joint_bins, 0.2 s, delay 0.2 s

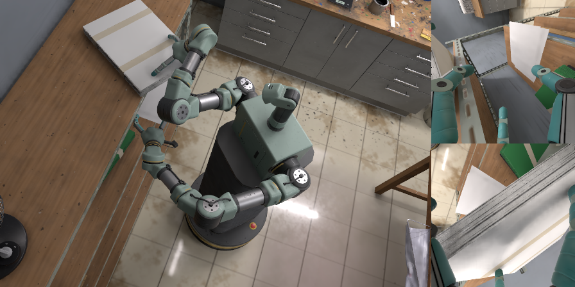R joints 111 -11 42 135 19 136 41, 273 -430 1217, 37 -37 -85, 62 -59 52, 142, tips 0 -109 127, 103 41 127, -95 44 132. L joints 100 1 -103 81 -24 41 107, 413 -269 1088, -35 -85 -40, -5 44 -90, 111, tips 0 63 147, 55 -32 147, -56 -32 147. Torso joints 497. Camera 685 403 2428, -31 -32 -89, -88 45 15

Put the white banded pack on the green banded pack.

131 127 127 125 125 128 129 255 128 128 128 125 140 128 123 136 123 128 127 128 127 128 128 128 199 128 128 128 128 128 128 128 128 128 128
